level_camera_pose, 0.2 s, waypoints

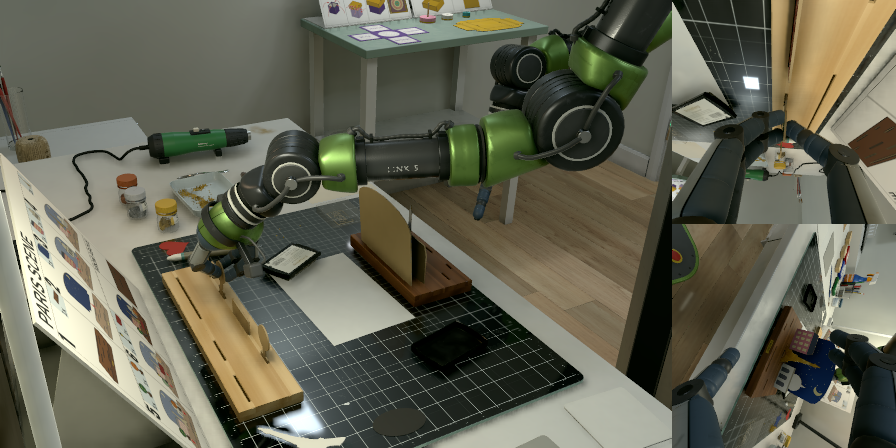R 247 532 1097, -33 54 -77, -8 -83 -55, 99, tips 0 -59 146, 12 57 146, -12 57 147. L -166 563 906, -22 87 45, -89 0 -45, 0, tips 0 9 145, 12 -6 146, -12 -6 146. Base. Camera 634, 0 47 88, 100 0 0
R562633524467554423492417445099t500500500i500500500m500500500 L459641477478587545411500455000t500500500i500500500m500500500 B500500500

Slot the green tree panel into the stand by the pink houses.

R562633524467555423492417445100 L459630477478587545411500455001t500494497i500507497m500505498
